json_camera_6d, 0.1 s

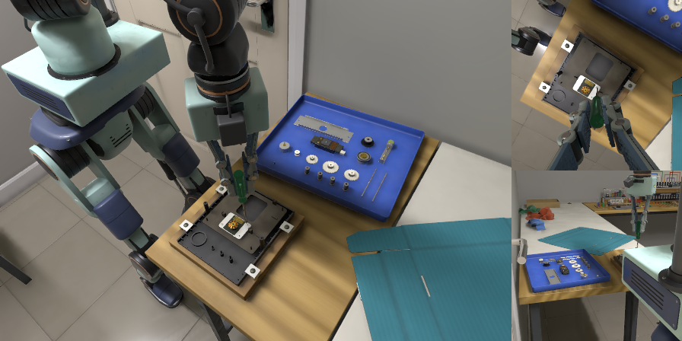R -25 17 543, 7 66 75, 98 -18 7, 16. Base. Camera 585, -6 -65 -75
{"arm": {"position": [-0.025, 0.017, 0.543], "rotation": [-0.182, -0.731, 0.658, 0.981, -0.181, 0.071], "gripper": 0.016}, "base": [0.000, 0.000, 0.000]}

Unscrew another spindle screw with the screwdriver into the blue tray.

{"arm": {"position": [-0.026, 0.016, 0.542], "rotation": [0.224, -0.741, 0.633, 0.972, 0.127, -0.195], "gripper": 0.000}, "base": [0.000, 0.000, 0.000]}
